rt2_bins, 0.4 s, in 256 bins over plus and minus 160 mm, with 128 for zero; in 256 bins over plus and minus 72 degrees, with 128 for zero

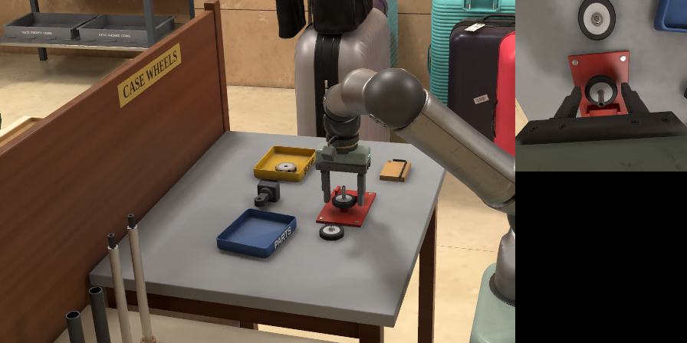R 450 -159 40, 0 0 -100, 100 0 0, 64. Base. Camera 29 1478 885, 32 -85 -42, -94 -33 -6

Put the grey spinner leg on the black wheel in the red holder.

0 128 127 144 128 128 128 99 128 128 128
